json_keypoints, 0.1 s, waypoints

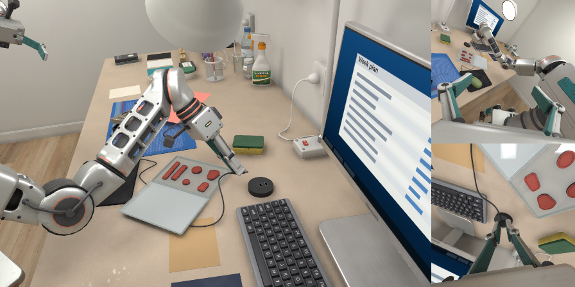R 660 -611 76, 20 -52 -83, 41 82 -41, 15. L 529 35 337, -31 -91 -29, -89 17 43, 144. Camera 100 -976 582, 67 51 -54, 57 -82 -7
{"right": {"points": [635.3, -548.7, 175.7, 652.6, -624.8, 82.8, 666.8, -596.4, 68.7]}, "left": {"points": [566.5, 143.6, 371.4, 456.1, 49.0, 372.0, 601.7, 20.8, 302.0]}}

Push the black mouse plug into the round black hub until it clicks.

{"right": {"points": [631.3, -558.6, 180.8, 658.7, -628.6, 86.8, 660.0, -611.5, 76.5]}, "left": {"points": [566.6, 143.3, 371.4, 456.2, 48.8, 371.9, 601.8, 20.6, 301.9]}}
